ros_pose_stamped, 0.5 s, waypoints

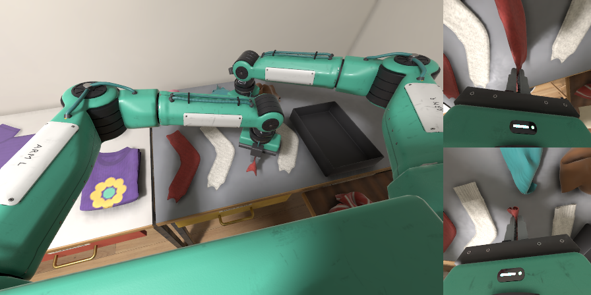R 645 -206 874, 0 1 -100, 39 -92 0, 4. L 438 -197 874, 0 0 -100, -51 -86 0, 4. Base. Head -12 54. Camera 128 -18 1411, 57 -12 -81, -21 -98 0
right_pose: {position: {x: 0.6452, y: -0.2064, z: 0.8739}, orientation: {x: -0.980, y: -0.201, z: -0.001, w: 0.003}}
right_gripper: {position: 0.0039}
left_pose: {position: {x: 0.4380, y: -0.1972, z: 0.8742}, orientation: {x: 0.965, y: -0.262, z: 0.000, w: 0.002}}
left_gripper: {position: 0.0044}
base: {forward: 0.0000, left: 0.0000, turn_left: 0.000}
head: {pan: -0.211, tilt: 0.942}

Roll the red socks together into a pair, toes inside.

right_pose: {position: {x: 0.6437, y: -0.1672, z: 0.8826}, orientation: {x: -0.980, y: -0.201, z: -0.002, w: 0.003}}
right_gripper: {position: 0.0045}
left_pose: {position: {x: 0.4373, y: -0.1575, z: 0.8827}, orientation: {x: 0.965, y: -0.262, z: 0.000, w: 0.002}}
left_gripper: {position: 0.0042}
base: {forward: 0.0001, left: 0.0000, turn_left: 0.000}
